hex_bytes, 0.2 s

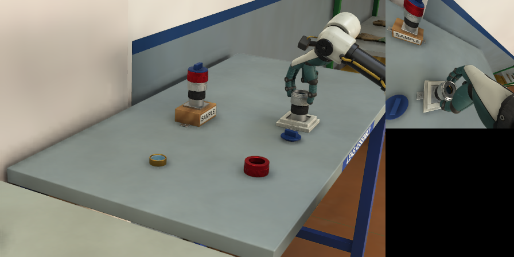R 310 492 1535, 1 100 0, -51 0 86, 55, tips 15 12 124, 24 82 125, 6 82 126, -10 41 64, -22 39 59. Base. Camera 575, 2 36 93, 100 -4 0

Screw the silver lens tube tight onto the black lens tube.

80080080080680530F6CE8008008008008008008008008008007F380B800800800800800800
